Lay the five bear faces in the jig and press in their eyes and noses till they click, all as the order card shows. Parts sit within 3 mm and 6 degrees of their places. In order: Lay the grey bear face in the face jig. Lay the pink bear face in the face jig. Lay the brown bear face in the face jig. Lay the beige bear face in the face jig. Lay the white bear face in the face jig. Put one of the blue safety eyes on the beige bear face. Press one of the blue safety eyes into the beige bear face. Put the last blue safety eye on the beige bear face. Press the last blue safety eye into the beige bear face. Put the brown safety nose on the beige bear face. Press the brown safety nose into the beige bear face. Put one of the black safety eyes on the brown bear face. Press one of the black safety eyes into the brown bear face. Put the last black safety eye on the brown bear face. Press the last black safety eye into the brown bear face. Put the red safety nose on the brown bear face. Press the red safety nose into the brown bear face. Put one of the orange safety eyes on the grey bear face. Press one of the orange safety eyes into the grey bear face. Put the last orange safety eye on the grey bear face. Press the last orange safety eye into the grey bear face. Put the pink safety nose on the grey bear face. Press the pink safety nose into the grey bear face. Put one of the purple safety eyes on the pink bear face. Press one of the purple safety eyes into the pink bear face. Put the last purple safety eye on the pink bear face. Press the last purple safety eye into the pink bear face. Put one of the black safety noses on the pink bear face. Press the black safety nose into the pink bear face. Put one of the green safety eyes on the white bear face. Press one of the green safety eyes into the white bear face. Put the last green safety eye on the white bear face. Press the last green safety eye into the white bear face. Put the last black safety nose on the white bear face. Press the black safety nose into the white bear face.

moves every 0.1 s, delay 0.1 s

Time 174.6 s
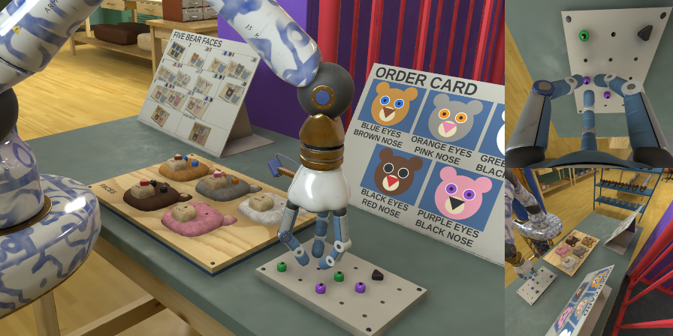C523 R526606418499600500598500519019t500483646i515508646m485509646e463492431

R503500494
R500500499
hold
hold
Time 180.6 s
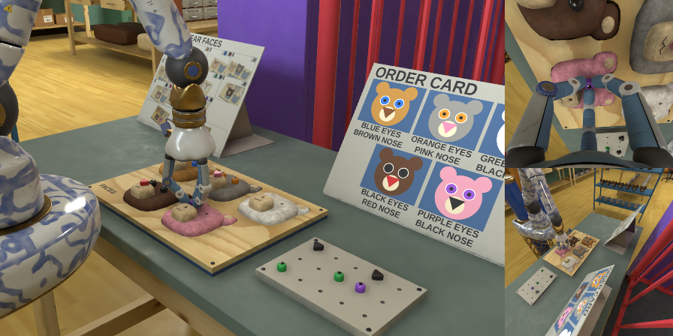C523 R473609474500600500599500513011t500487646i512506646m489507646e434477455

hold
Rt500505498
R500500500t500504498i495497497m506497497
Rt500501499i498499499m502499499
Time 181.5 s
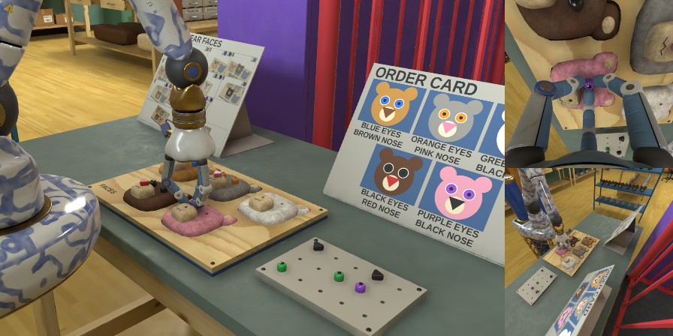C523 R473609474500600500599500513016t500484646i514508646m486508646e434478455

Rt500498500
R500499500i501501500m499501500
R500494500m499501500
R500490500t500499500
hold
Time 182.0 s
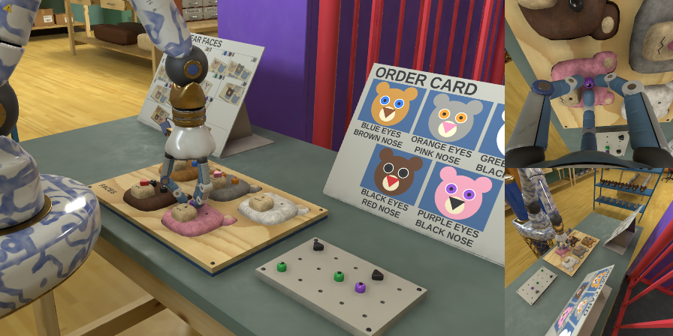C523 R473608474500600500599500513019t500483646i515509646m485509646e433477455

R500498500
R500500500500501500500
hold
hold
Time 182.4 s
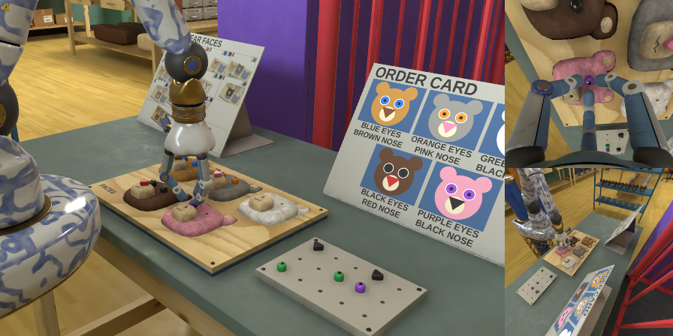C523 R473607474500600500599500512020t500482646i516509646m485509646e432476454

Rt500502500i499499500m502499500
Rt500504500i497498500m504498500
hold
Rt500504500i497498500m504497500
Rt500504500i497498500m504497500
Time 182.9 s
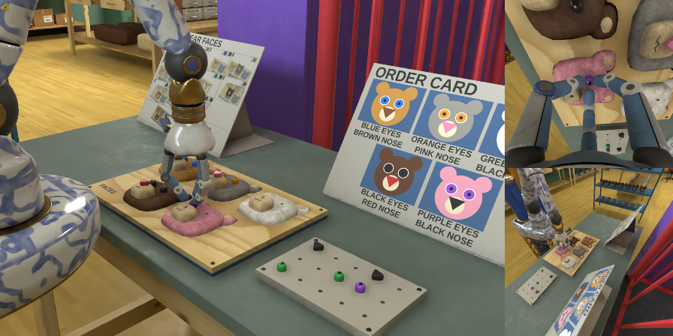C523 R473607474500600500599500512014t500485646i514508646m487508646e432476454

Ri497498500m504497500
Rt500504500i496498500m504498500
Rt500504500i496498500m504498500
Rt500504500i496498500m504498500
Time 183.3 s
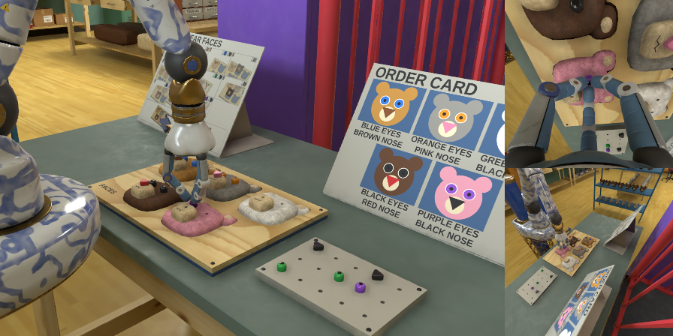C523 R473607474500600500599500512004t500490646i510505646m492504647e432476454

Rt500504500i496498500m504498500
Rt500504500i496498500
R500501500t500502499i497498499m504497498
R500502500t500503498i495497497m506496496
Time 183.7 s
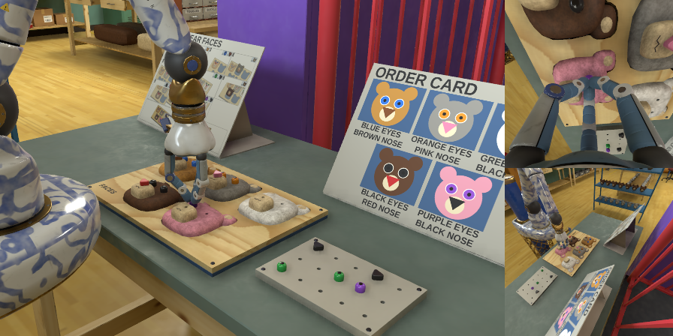C523 R473607474500600500599500512000t500493647i508504648m493504648e432476454

R500503500
R500506500
R499509500t500506497i492496496m509495495
R499511500
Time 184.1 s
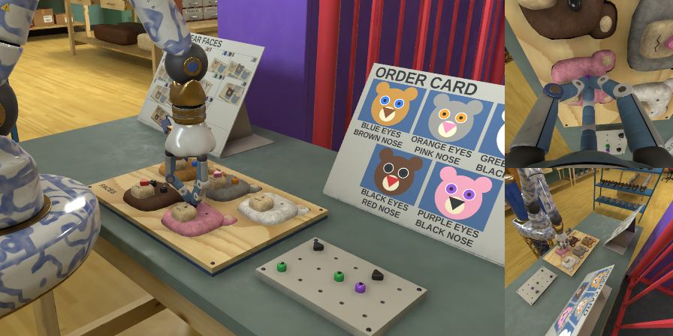C523 R473608474501600500599499512000t500492647i508504647m493504647e433477454

R499511500i492497496
hold
hold
R499503500t500504497i494497496m508496495
R499494500t500498499i499500498m501500498
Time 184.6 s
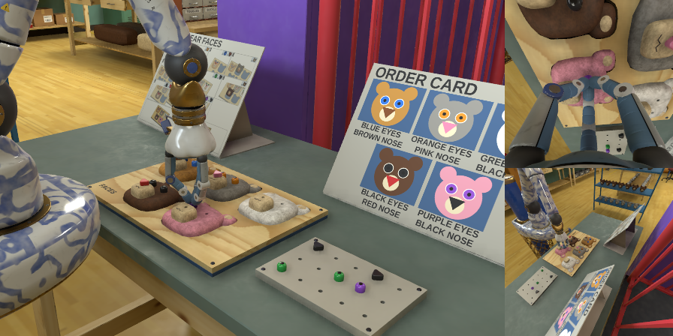C523 R473608474501600500599499512000t500492647i508504647m493504647e433477455

R502486497500498500500t500492500i505504500m494504499
R509482491500496500500t500491501i508505501m491505500
R524489479500490500500
R539498467500484500500
